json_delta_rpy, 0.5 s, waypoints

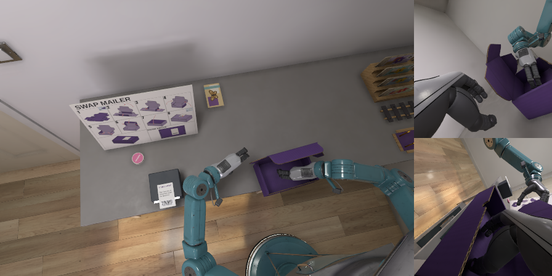R 499 -36 818, 35 -3 -94, 15 99 3, 63, tips 13 9 124, 20 88 125, 4 86 125. L 587 170 924, 22 -57 -79, -30 73 -61, 39, tips 15 -19 124, 21 -74 125, 4 -74 125. Base. Camera 386 373 1812, 34 -11 -93, -31 -95 0

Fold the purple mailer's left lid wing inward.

{"right": {"position": {"x": 1.5, "y": -3.8, "z": -11.7}, "rotation": {"roll": -1.7, "pitch": 0.6, "yaw": 0.0}, "grip": 0.63, "thumb": {"thumb_x": 2.6, "thumb_y": -0.8, "thumb_z": 0.3}, "index": {"index_x": 1.8, "index_y": -2.9, "index_z": 0.6}, "middle": {"middle_x": 0.1, "middle_y": -1.1, "middle_z": 0.0}}, "left": {"position": {"x": -25.2, "y": -12.9, "z": 0.0}, "rotation": {"roll": 0.1, "pitch": -0.2, "yaw": -3.9}, "thumb": {"thumb_x": 0.1, "thumb_y": 0.2, "thumb_z": 0.0}, "index": {"index_x": 0.0, "index_y": -0.2, "index_z": 0.0}, "middle": {"middle_x": 0.0, "middle_y": -0.2, "middle_z": 0.1}}, "base": {"forward": 0.2, "left": -0.1, "turn_left": 0.0}}
